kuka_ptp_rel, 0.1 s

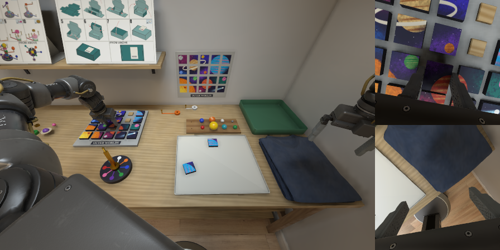R joints 124 20 -125 84 -72 34 149, 589 -232 271, 0 0 -100, 0 -100 0, 110. L joints 103 79 -123 73 -58 2 -66, 443 728 53, 21 12 -97, 48 -88 0, 45. Torso joints 710. Base. Head 29 43. Camera 123 40 611, 64 35 -68, 48 -88 0

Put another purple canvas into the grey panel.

L: PTP_REL {A1 -0.55, A2 -0.29, A3 -0.03, A4 -0.14, A5 0.51, A6 0.08, A7 0.50}
L: GRIP(42.4)
